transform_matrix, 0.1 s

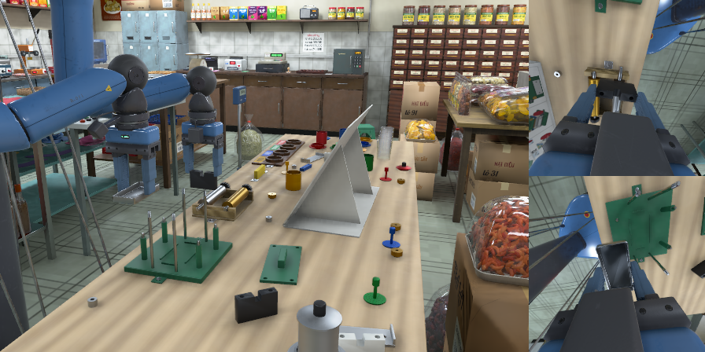R 261 -46 986, 0 0 -100, 97 -25 0, 49. L 356 214 952, -1 0 -100, -95 32 1, 71. Base. Camera 545 -941 1273, -3 96 -28, 100 3 1
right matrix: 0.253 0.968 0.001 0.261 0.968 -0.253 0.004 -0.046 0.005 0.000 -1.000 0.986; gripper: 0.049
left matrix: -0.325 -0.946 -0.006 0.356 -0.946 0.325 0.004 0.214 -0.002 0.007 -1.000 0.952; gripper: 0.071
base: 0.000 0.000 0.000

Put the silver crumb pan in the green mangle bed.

right matrix: 0.253 0.968 0.001 0.265 0.968 -0.253 0.004 -0.045 0.005 0.000 -1.000 0.986; gripper: 0.043
left matrix: -0.325 -0.946 -0.007 0.356 -0.946 0.325 0.004 0.214 -0.002 0.008 -1.000 0.952; gripper: 0.065
